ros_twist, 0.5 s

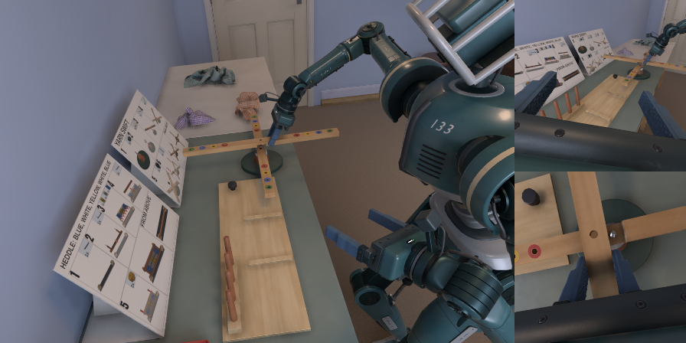R 423 -466 114, 44 1 -90, 1 -100 0, 32. L 337 208 309, 54 -84 -7, -82 -51 -25, 110. Base. Camera 519 696 786, -3 -82 -57, -99 9 -8

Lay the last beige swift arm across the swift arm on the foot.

right_twist: {linear: {x: 0.003, y: -0.038, z: -0.043}, angular: {x: -0.01, y: 0.03, z: 0.00}}
right_gripper: {position: 0.000}
left_twist: {linear: {x: 0.000, y: 0.000, z: 0.000}, angular: {x: 0.00, y: 0.00, z: 0.00}}
left_gripper: {position: 0.110}
cmd_vel: {linear: {x: 0.000, y: 0.000}, angular: {z: 0.000}}
